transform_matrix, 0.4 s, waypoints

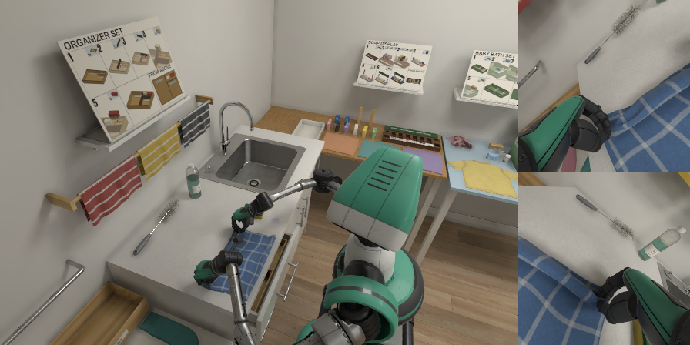R 556 -125 159, 0 1 -100, 100 -2 0, 0, tips 16 43 122, 23 56 124, 6 54 124, -10 43 56, -22 42 51. L 561 153 163, -1 1 -100, -100 0 1, 0, tips 16 -43 122, 23 -55 124, 6 -53 123, -11 -43 56, -22 -42 51. Base. Camera 153 718 1164, 29 -75 -59, -93 -36 1
right matrix: 0.020 1.000 -0.005 0.556 1.000 -0.020 0.008 -0.125 0.008 -0.005 -1.000 0.159; gripper: 0.000; thumb: 0.016 0.043 0.122; index: 0.023 0.056 0.124; middle: 0.006 0.054 0.124; ring: -0.010 0.043 0.056; little: -0.022 0.042 0.051
left matrix: -0.002 -1.000 -0.009 0.561 -1.000 0.002 0.007 0.153 -0.007 0.009 -1.000 0.163; gripper: 0.000; thumb: 0.016 -0.043 0.122; index: 0.023 -0.055 0.124; middle: 0.006 -0.053 0.123; ring: -0.011 -0.043 0.056; little: -0.022 -0.042 0.051
base: 0.000 0.000 0.000

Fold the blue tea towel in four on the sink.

right matrix: 0.020 1.000 -0.004 0.558 1.000 -0.020 0.007 -0.125 0.007 -0.004 -1.000 0.158; thumb: 0.016 0.052 0.119; index: 0.022 0.050 0.122; middle: 0.006 0.049 0.122; ring: -0.011 0.043 0.056; little: -0.021 0.042 0.051
left matrix: -0.003 -1.000 -0.008 0.562 -1.000 0.003 0.007 0.152 -0.007 0.008 -1.000 0.161; thumb: 0.017 -0.053 0.118; index: 0.022 -0.049 0.122; middle: 0.006 -0.050 0.121; ring: -0.011 -0.043 0.055
